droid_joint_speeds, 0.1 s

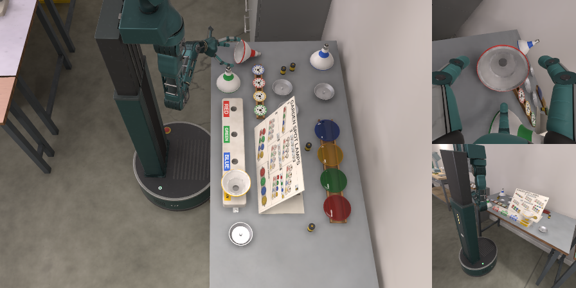R joints -77 -12 122 -21 -60 107, 315 311 75, 91 17 -38, 35 -81 46, 135, tips 0 -76 153, 66 38 153, -66 38 153. Torso joints 646. Base. Camera 349 -1113 1741, -5 47 -88, 100 5 -3

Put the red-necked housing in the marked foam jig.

[0.16, 0.01, -0.05, 0.20, 0.11, -0.17, 0.09, 0.000, 0.000, 0.000, 0.000, 0.000, 0.000, 0.000, 0.000, 0.000, 0.000, 0.000, 0.000, 0.00]
